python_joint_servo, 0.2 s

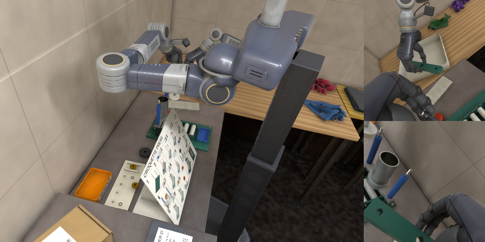R joints 89 58 -84 103 82 -71 -37, 422 -311 1078, 0 1 -100, 71 71 0, 25, tips 15 24 124, 24 64 126, 6 64 124, -10 43 56, -22 42 51. L joints 26 91 -84 101 103 -58 -6, 379 -62 1204, -13 -5 -99, -16 99 -3, 3, tips 15 -38 124, 24 -55 125, 6 -55 126, -10 -42 56, -22 -42 51. Torso joints 756. Base. Camera -123 825 1744, 34 -69 -63, -85 -52 10
right.servo_j([1.554, 1.016, -1.470, 1.797, 1.427, -1.247, -0.648])
right.gripper.move(0.025)
right.move_thumb(0.015, 0.024, 0.124)
right.move_index(0.024, 0.064, 0.126)
right.move_middle(0.006, 0.064, 0.124)
right.move_ring(-0.010, 0.043, 0.056)
right.move_little(-0.022, 0.042, 0.051)
left.servo_j([0.447, 1.582, -1.472, 1.759, 1.795, -1.008, -0.103])
left.gripper.move(0.003)
left.move_thumb(0.015, -0.038, 0.124)
left.move_index(0.024, -0.055, 0.125)
left.move_middle(0.006, -0.055, 0.126)
left.move_ring(-0.010, -0.042, 0.056)
left.move_little(-0.022, -0.042, 0.051)
torso.move(0.756)
base.move(0.000, 0.000, 0.000)

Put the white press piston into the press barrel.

right.servo_j([1.556, 1.014, -1.472, 1.796, 1.425, -1.246, -0.649])
right.gripper.move(0.010)
right.move_thumb(0.017, 0.043, 0.119)
right.move_index(0.023, 0.056, 0.123)
right.move_middle(0.006, 0.054, 0.121)
right.move_little(-0.022, 0.042, 0.050)
left.servo_j([0.404, 1.586, -1.522, 1.664, 1.708, -0.941, 0.010])
left.gripper.move(0.000)
left.move_thumb(0.016, -0.052, 0.119)
left.move_index(0.022, -0.048, 0.122)
left.move_middle(0.006, -0.047, 0.122)
left.move_ring(-0.011, -0.042, 0.056)
torso.move(0.757)
